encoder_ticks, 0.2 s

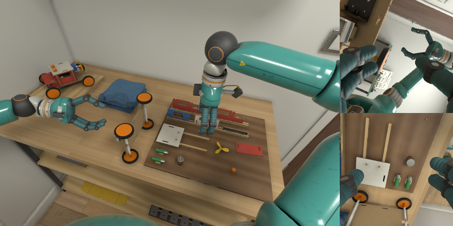R joints 150 79 -96 111 -60 92 60, 450 -199 212, 1 1 -100, -100 0 -1, 80, tips 0 -49 145, 12 48 147, -12 48 147. L joints 79 94 -55 111 -2 47 -75, 480 141 187, 6 -98 -17, 34 -14 93, 46, tips 0 32 146, 12 -31 147, -12 -31 147. Torso joints 356. Base. Camera 63 -92 621, 71 0 -71, 3 -100 3
3758,2950,951,3309,1365,3091,2733,80,0,-49,145,12,48,147,-12,48,147,2948,3115,1423,3311,2027,2580,1199,46,0,32,146,12,-31,147,-12,-31,147,356,0,0,2048

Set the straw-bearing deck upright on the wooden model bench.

3758,2950,951,3309,1365,3091,2733,80,0,-49,145,12,48,146,-12,48,147,2870,2988,1439,3160,2022,2748,999,46,0,32,146,12,-31,147,-12,-31,147,356,0,0,2048
